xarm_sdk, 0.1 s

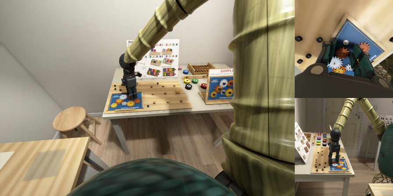R 652 -7 831, -1 1 -100, -97 -23 1, 48. Camera 130 -15 1300, 70 -13 -70, -19 -98 0
arm.set_servo_cartesian([652.2, -7.4, 831.4, 179.6, 0.5, -76.9])
arm.set_gripper_position(366)

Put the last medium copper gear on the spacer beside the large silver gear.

arm.set_servo_cartesian([652.4, -7.6, 840.1, 179.6, 0.6, -76.9])
